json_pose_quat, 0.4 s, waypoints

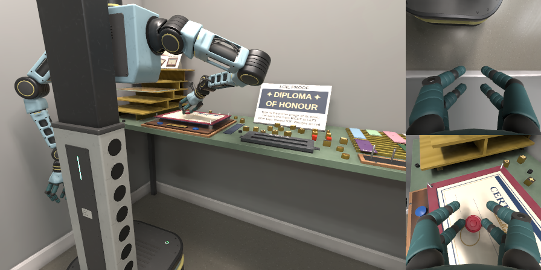R 413 -93 883, 33 69 -64, 90 -43 0, 44, tips 18 -30 131, 19 30 131, -19 23 132, -19 -23 131. L -40 359 483, -19 0 -98, -98 0 19, 25, tips 18 21 131, 19 -21 131, -19 -21 131, -19 21 131. Base. Camera -582 -608 1074, 88 37 -29, 39 -92 2
{"right": {"position": [0.413, -0.093, 0.883], "rotation": [0.226, -0.765, -0.486, -0.356], "gripper": 0.044, "thumb": [0.018, -0.030, 0.131], "index": [0.019, 0.030, 0.131], "middle": [-0.019, 0.023, 0.132], "ring": [-0.019, -0.023, 0.131]}, "left": {"position": [-0.040, 0.359, 0.483], "rotation": [0.067, 0.703, -0.705, -0.067], "gripper": 0.025, "thumb": [0.018, 0.021, 0.131], "index": [0.019, -0.021, 0.131], "middle": [-0.019, -0.021, 0.131], "ring": [-0.019, 0.021, 0.131]}, "base": [0.000, 0.000, 0.000]}

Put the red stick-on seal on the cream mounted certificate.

{"right": {"position": [0.404, -0.090, 0.879], "rotation": [0.229, -0.765, -0.487, -0.354], "thumb": [0.019, -0.030, 0.131], "middle": [-0.019, 0.016, 0.130], "ring": [-0.019, -0.017, 0.130]}, "left": {"gripper": 0.026, "index": [0.019, -0.021, 0.132]}}
